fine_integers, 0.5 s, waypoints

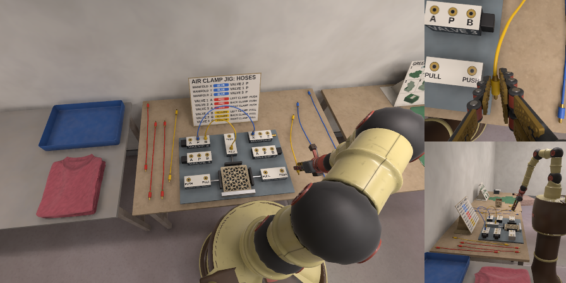R 318 -378 131, 35 -1 -94, -3 -100 0, 15. Base. Camera 38 167 1104, 49 -14 -86, -29 -96 0
31787,-37774,13121,30842,-539,5626,1458,0,0,0

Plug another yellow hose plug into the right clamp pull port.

37538,-24965,17470,29809,3327,11984,7,-10,13,0
